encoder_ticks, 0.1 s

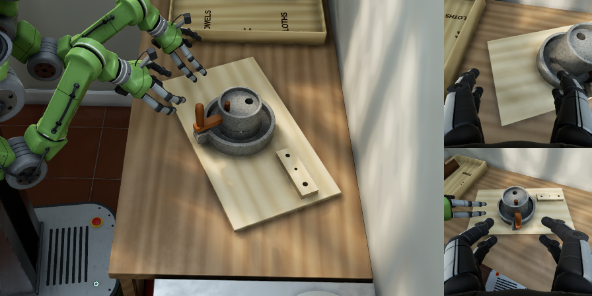R joints -27 -41 69 116 131 121 -125, 443 -50 270, 70 21 -68, 29 -96 -1, 80, tips 18 -48 147, 18 48 147, -18 47 147, -18 -48 147. L joints 0 -25 46 107 34 -107 124, 532 197 147, 65 -1 -76, 0 -100 1, 126, tips 18 74 147, 18 -74 147, -18 -73 147, -18 73 147. Torso joints 737. Base. Camera 420 -1074 1333, 10 61 -78, 99 -12 3
1744,1583,2837,3367,3543,3424,623,80,18,-48,147,18,48,147,-18,47,147,-18,-48,147,2051,1769,2574,3263,2439,836,3459,126,18,74,147,18,-74,147,-18,-73,147,-18,73,147,737,0,0,2048

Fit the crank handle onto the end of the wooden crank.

done
